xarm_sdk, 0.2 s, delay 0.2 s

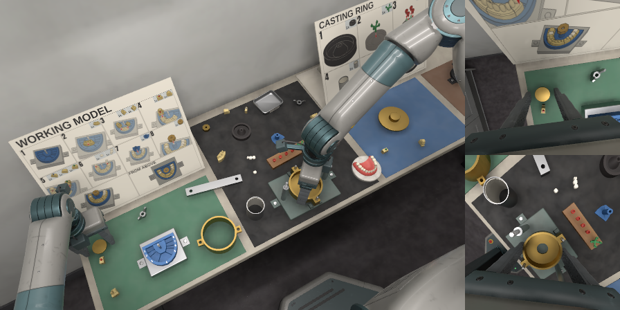R 456 -9 888, 0 0 -100, 70 -72 0, 96. L 581 576 869, 0 0 -100, -1 -100 0, 60. Base. Camera 162 344 1810, 45 -20 -87, -47 -88 -4
right.set_servo_cartesian([456.1, -8.9, 888.3, 179.9, 0.2, 44.3])
right.set_gripper_position(636)
left.set_servo_cartesian([580.7, 575.9, 869.0, -179.9, 0.1, -0.7])
left.set_gripper_position(402)
base.move(0.0, 0.0, 0.0)

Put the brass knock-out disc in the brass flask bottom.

right.set_servo_cartesian([455.9, -8.8, 882.7, 179.9, 0.2, 44.3])
right.set_gripper_position(569)
left.set_servo_cartesian([580.7, 576.2, 869.0, -180.0, 0.2, -0.7])
left.set_gripper_position(190)
